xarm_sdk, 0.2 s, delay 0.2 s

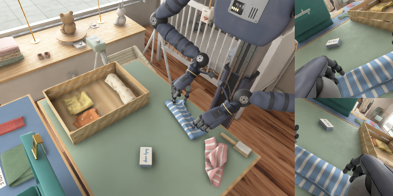R 274 -86 854, 14 15 -98, 97 -21 10, 35, tips 15 12 124, 15 81 125, 7 44 74, -10 41 66, -21 39 59. L 312 74 853, 5 -26 -96, -98 19 -10, 35, tips 15 -12 125, 15 -81 125, 7 -44 75, -10 -40 66, -22 -39 59. Base. Camera 872 329 1604, -46 -51 -72, -76 65 3
right.set_servo_cartesian([273.9, -85.6, 853.8, 173.9, -10.1, 78.9])
right.set_gripper_position(310)
right.move_thumb(15.1, 12.3, 124.5)
right.move_index(15.2, 80.9, 125.3)
right.move_middle(6.6, 43.6, 73.8)
right.move_ring(-10.3, 40.6, 65.8)
right.move_little(-21.2, 39.3, 59.2)
left.set_servo_cartesian([312.4, 74.4, 853.4, -174.0, -14.0, -102.5])
left.set_gripper_position(312)
left.move_thumb(14.7, -12.2, 124.7)
left.move_index(15.1, -81.3, 125.3)
left.move_middle(6.6, -43.5, 74.7)
left.move_ring(-9.7, -40.2, 65.7)
left.move_little(-21.6, -39.4, 59.0)
base.move(0.0, 0.0, 0.0)

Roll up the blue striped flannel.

right.set_servo_cartesian([298.5, -93.3, 860.7, 173.9, -10.1, 78.9])
right.set_gripper_position(309)
right.move_thumb(15.2, 12.1, 124.5)
right.move_index(15.2, 81.0, 125.3)
right.move_middle(6.6, 43.7, 73.8)
right.move_ring(-10.3, 40.6, 65.9)
right.move_little(-21.5, 39.5, 58.4)
left.set_servo_cartesian([335.3, 63.0, 860.3, -174.0, -14.0, -102.6])
left.move_thumb(14.7, -12.5, 124.6)
left.move_index(15.1, -81.5, 125.3)
left.move_ring(-9.7, -40.4, 65.8)
left.move_little(-21.0, -39.6, 58.8)
base.move(-0.1, 0.0, 0.0)
